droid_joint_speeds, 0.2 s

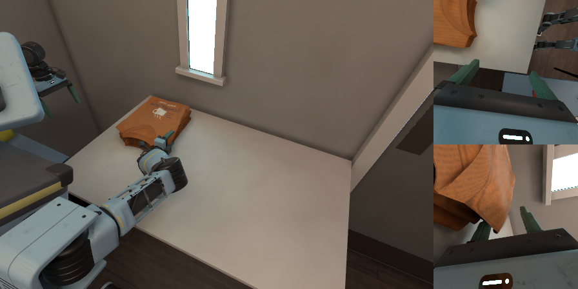R joints 101 12 -121 71 -13 -63 -143, 720 -89 73, 99 1 -14, 14 0 99, 60. L joints 120 51 -74 101 108 -99 -42, 482 236 311, -3 -24 -97, -99 12 0, 108. Torso joints 425. Base. Camera -14 -581 887, 68 23 -70, 37 -93 5

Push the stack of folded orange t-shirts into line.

[-0.01, -0.02, 0.02, -0.01, 0.05, 0.00, -0.01, 0.53, 0.00, 0.00, 0.00, 0.00, 0.00, 0.00, 0.00, 0.02, 0.000, 0.000, 0.000, 0.00]
